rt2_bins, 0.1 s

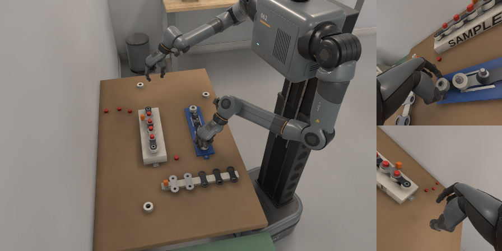R 439 -442 153, 0 -1 -100, 99 -17 0, 31, tips 17 14 123, 26 78 125, 6 44 75, -13 40 66. L 382 -20 37, 1 0 -100, -100 -10 -1, 18, tips 17 -23 123, 26 -69 125, 6 -45 64, -14 -43 56. Base. Camera 821 763 1012, -30 -66 -69, -90 43 -2

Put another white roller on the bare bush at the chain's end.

0 128 128 128 128 128 128 172 128 128 128 128 128 128 128 128 128 128 128 128 128 128 128 128 128 128 200 128 129 128 128 126 128 128 128 128 128 128 128 128 128 128
